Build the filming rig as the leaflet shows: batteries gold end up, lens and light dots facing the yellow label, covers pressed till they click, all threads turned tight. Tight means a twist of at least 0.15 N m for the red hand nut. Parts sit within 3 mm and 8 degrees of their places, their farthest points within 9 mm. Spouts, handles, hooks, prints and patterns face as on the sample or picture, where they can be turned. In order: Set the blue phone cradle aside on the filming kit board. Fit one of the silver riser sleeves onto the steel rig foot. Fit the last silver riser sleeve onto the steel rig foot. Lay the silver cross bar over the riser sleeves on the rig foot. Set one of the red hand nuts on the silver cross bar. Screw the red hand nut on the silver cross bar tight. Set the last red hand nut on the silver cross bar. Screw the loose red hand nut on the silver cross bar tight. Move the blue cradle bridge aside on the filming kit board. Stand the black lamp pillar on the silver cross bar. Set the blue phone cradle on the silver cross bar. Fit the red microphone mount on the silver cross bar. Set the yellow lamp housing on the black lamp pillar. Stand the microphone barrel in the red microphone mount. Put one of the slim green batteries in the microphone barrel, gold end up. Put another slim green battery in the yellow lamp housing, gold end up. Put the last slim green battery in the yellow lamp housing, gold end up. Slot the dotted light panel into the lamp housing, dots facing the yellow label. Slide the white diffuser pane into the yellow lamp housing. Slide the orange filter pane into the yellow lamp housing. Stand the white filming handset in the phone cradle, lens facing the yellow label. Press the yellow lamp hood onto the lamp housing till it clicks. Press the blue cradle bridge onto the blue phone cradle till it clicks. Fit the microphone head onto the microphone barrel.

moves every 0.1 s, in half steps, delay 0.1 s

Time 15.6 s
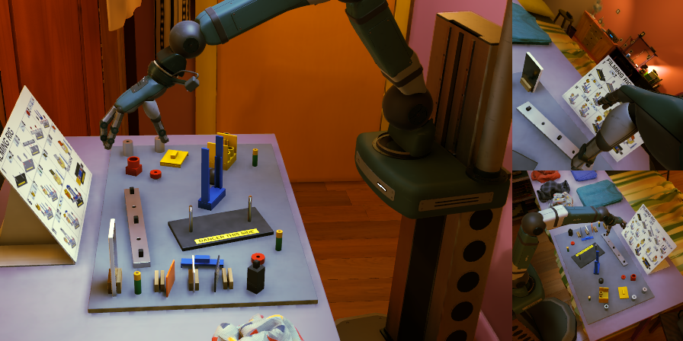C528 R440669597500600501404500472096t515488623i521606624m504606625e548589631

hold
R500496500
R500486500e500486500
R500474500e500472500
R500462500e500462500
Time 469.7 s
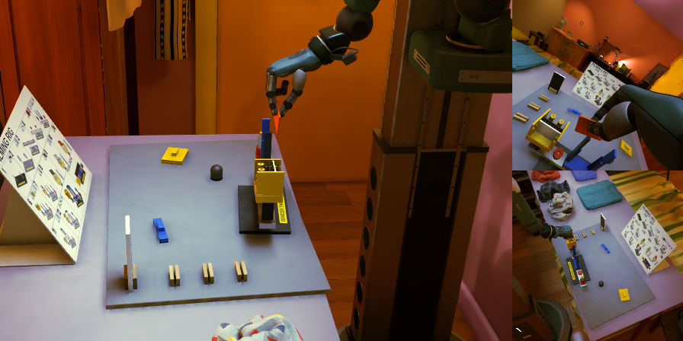C528 R513653605481597482402481499000t516540624i517552625m506545562e574523623

hold
hold
R500504487496502499500
R502510479491502498500
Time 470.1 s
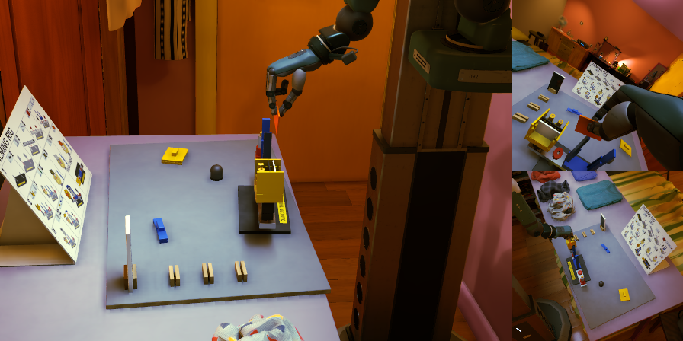C528 R513653605481597482402481499000t516540624i517553625m506545562e574523623

R504520465485504498500
R505528453481504499500
R506530448480504497500
R506530450480504497500
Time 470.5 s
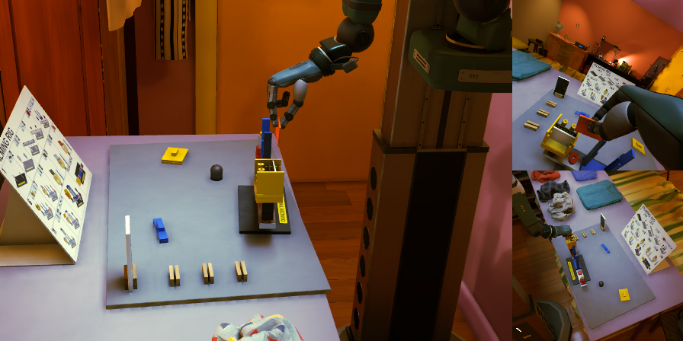C528 R514657597482594472402482504000t516540624i517553625m506545562e569526619

R505526459482504497500
R504520465485504498500
R503516474489502499500
R503514482493500498500
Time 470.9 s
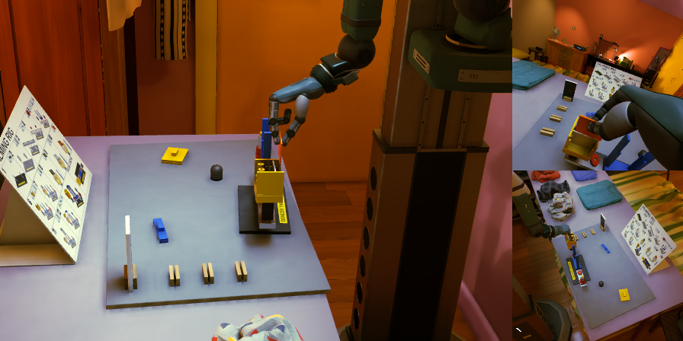C528 R515662588483590461402485509000t516540624i517553625m506545562e563532613

hold
R501502496498500501500
hold
R500500500
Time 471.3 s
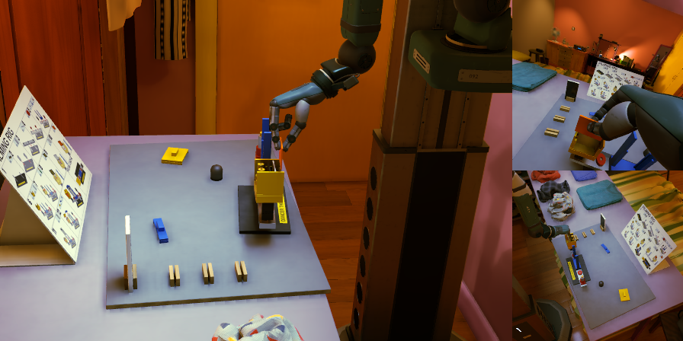C528 R515664586483590459402486510000t516540624i517553625m506545562e562534611

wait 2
R500500500502500499500
R500502500504498499500
R499504502504496501500
R499504502504496501500
R500506500
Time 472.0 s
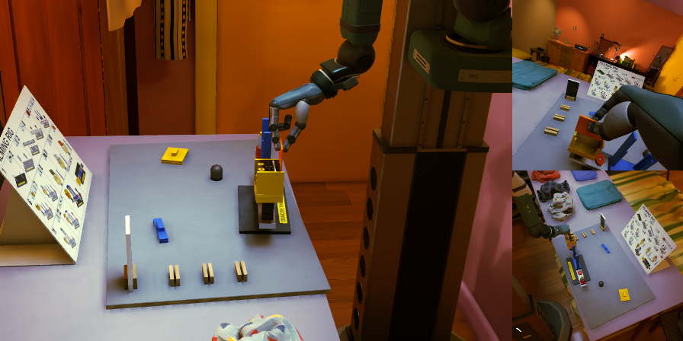C528 R515664586484591461401486508000t516540624i517553625m506545562e561535611

R500508500
R500510500
R500510500
R500510500
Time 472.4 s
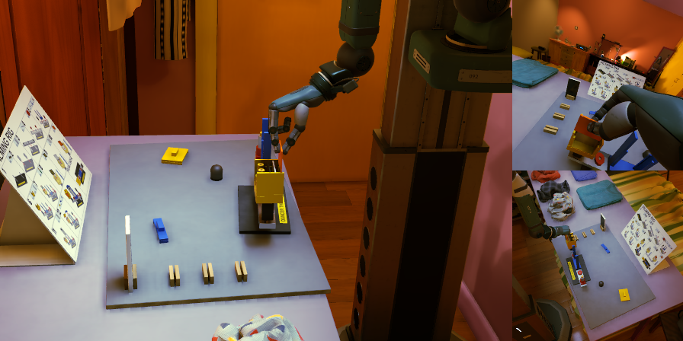C528 R515666587484591462401485507000t516540624i517553625m506545562e560536611

R501510502
R501512502
R500512500
R500510500
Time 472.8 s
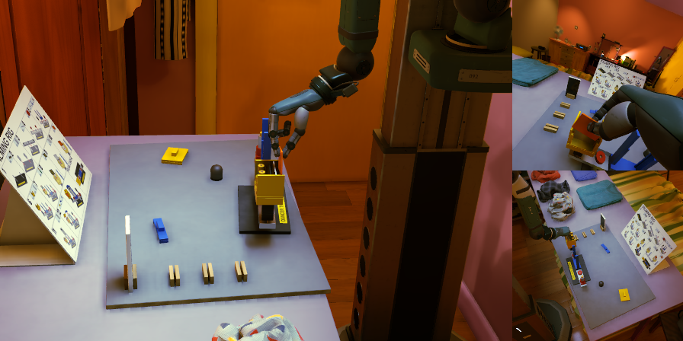C528 R515668587484591462401485507000t516540624i517553625m506545562e558538610

R500510500
R500512500
R500514500
R499516502
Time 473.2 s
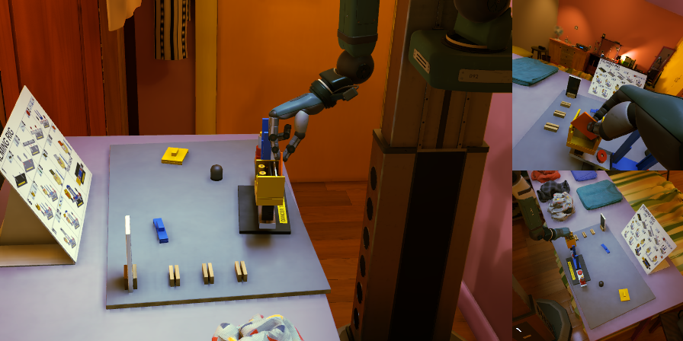C528 R515670586484591461401485507000t517540624i517553625m506545562e557540610

R498498501t500510496i501491496
hold
hold
hold
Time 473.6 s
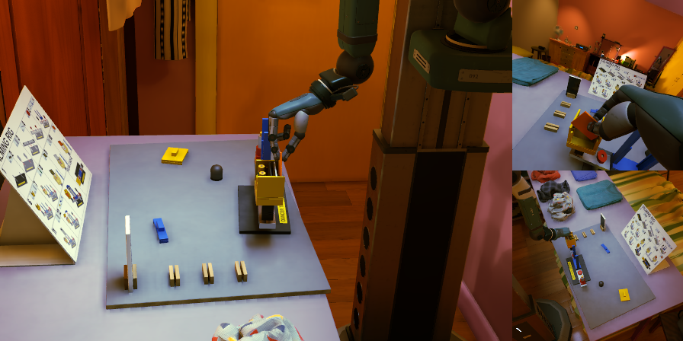C528 R515670586484591461401485507000t516541623i516554625m506545562e557539610

R501500502
hold
R501496502
R501486502
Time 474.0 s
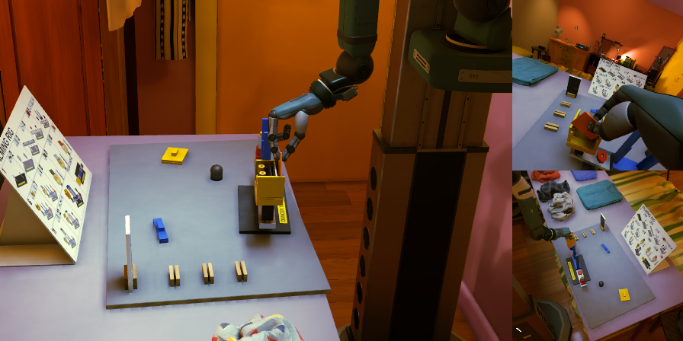C528 R515670586484591462401485507000t516541623i516554625m506545562e557539610

R501478502
R500474500
R500480500
R500490500
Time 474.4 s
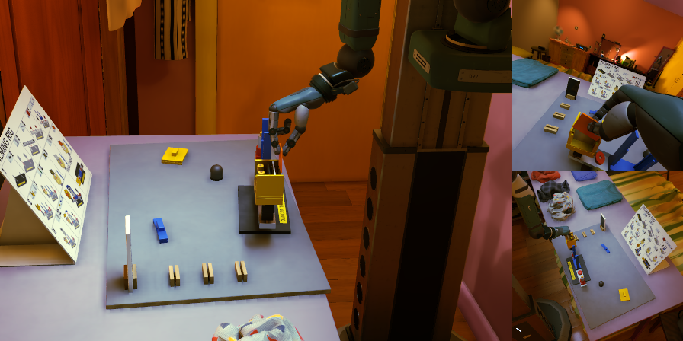C528 R515666587484591462401485507000t516541623i516554625m506545562e560536611

hold
hold
hold
hold
R500488500
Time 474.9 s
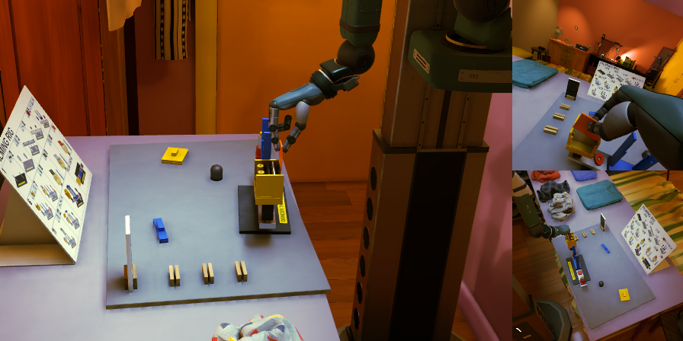C528 R515664587484591462401485507000t516541623i516554625m506545562e561535611

R500478500
R500472500
R500472500
R500482500
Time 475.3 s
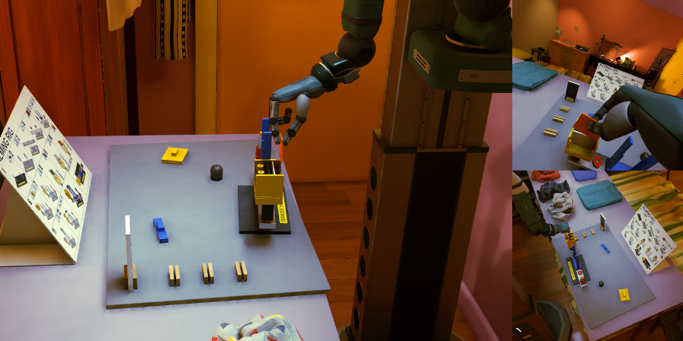C528 R515660587484591462401485507000t516541623i516554625m506545562e565531613

hold
hold
hold
B505500500
B517500500
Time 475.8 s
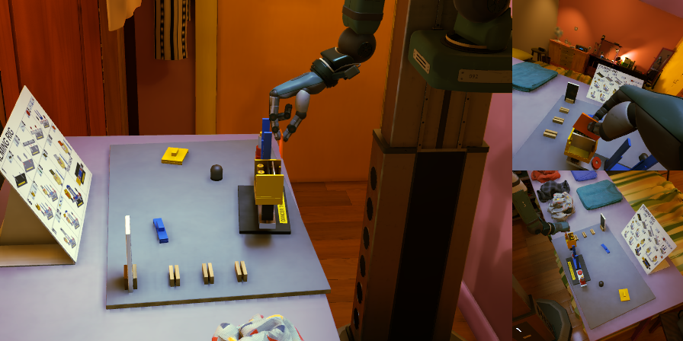C528 R515658587484591462401485507000t516541623i516554625m506545562e567529613

B532500500
B542500500
B542500500
B531500500
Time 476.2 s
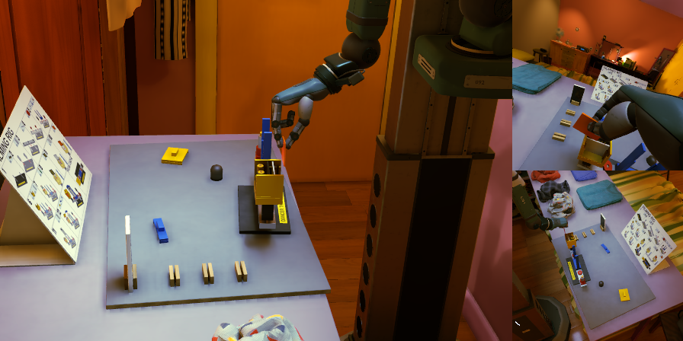C528 R516658575484591462401485507000t516541623i516554625m506545562e568529602

R500498506500500500500 B514500500
hold
hold
R500500500
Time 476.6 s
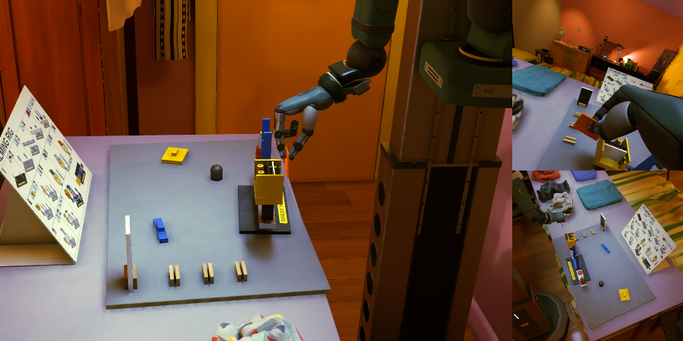C528 R517658567484591462401485507000t516541623i516554625m506545562e569529594

hold
hold
hold
R499502517504500501500
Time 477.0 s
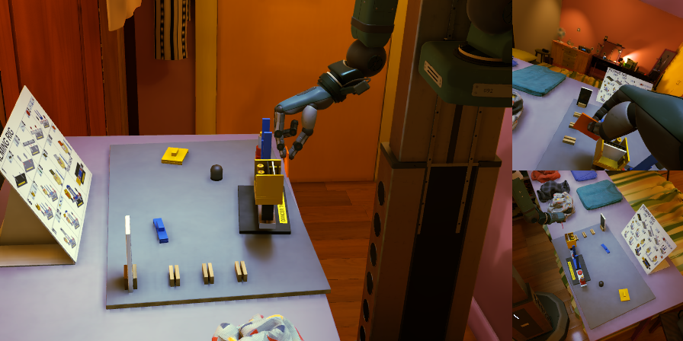C528 R517658567484591462401485507000t516541623i516554625m506545562e569529594

R496506530511500501500
R495510547515498502500
R493514560520498503500
R492516559520498503500
